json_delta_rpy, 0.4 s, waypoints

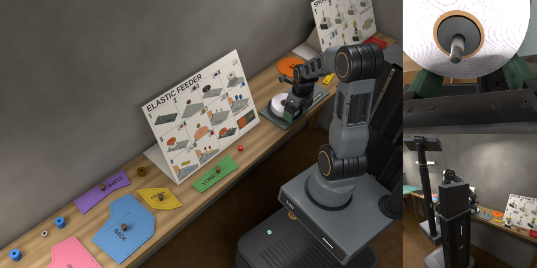R -80 -302 840, 0 1 -100, -99 -14 -1, 89. Base. Camera 826 333 1906, -39 -53 -75, -81 58 0

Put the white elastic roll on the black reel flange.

{"arm": {"position": {"x": 0.0, "y": 0.0, "z": 0.3}, "rotation": {"roll": -0.1, "pitch": 0.0, "yaw": 0.0}, "grip": 1.00}, "base": {"forward": -0.1, "left": 0.0, "turn_left": 0.0}}
